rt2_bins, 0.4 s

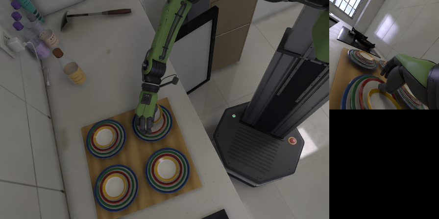R 386 -428 463, 46 11 -88, 86 21 47, 23, tips 15 28 124, 24 65 125, 6 66 125, -10 40 66. Base. Camera 570 -157 1254, -31 -29 -90, -48 87 -11

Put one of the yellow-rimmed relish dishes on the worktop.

0 113 125 157 129 123 182 193 128 128 128 128 128 128 128 128 128 128 128 128 128 128 128
